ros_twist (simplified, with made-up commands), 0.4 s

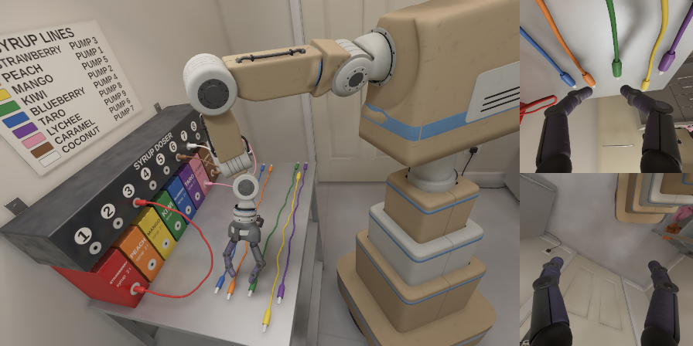R 272 -345 285, 0 0 -100, 0 100 0, 126, tips 0 -74 146, 0 74 147. L -94 647 52, -44 36 -83, -65 -76 2, 42, tips 0 29 146, 0 -29 146. Base. Camera -477 569 609, 82 -8 -57, -25 -94 -22

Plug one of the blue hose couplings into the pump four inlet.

right_twist: {linear: {x: 0.000, y: 0.000, z: 0.000}, angular: {x: 0.00, y: 0.00, z: 0.00}}
right_gripper: {position: 0.126}
right_thumb: {thumb_x: 0.000, thumb_y: 0.000, thumb_z: 0.000}
right_index: {index_x: 0.000, index_y: 0.000, index_z: 0.000}
left_twist: {linear: {x: 0.071, y: 0.127, z: -0.027}, angular: {x: 0.06, y: 0.01, z: 0.11}}
left_gripper: {position: 0.042}
left_thumb: {thumb_x: 0.000, thumb_y: 0.000, thumb_z: 0.000}
left_index: {index_x: 0.000, index_y: 0.000, index_z: 0.000}
cmd_vel: {linear: {x: 0.000, y: 0.000}, angular: {z: 0.000}}
